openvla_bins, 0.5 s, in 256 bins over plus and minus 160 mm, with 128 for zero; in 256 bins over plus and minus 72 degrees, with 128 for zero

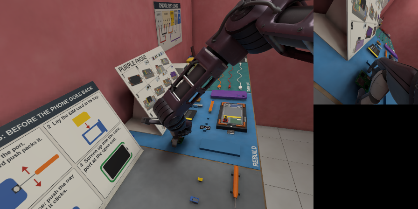R 77 126 605, 12 88 46, 39 -47 80, 30, tips 13 10 91, 13 68 92, 5 36 62, -8 34 55, -18 32 50. Base. Camera 1201, -12 -89 -45

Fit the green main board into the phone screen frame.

128 128 128 128 128 128 66 128 133 128 129 122 128 128 128 128 128 128 128 128 128 128 128 128 128
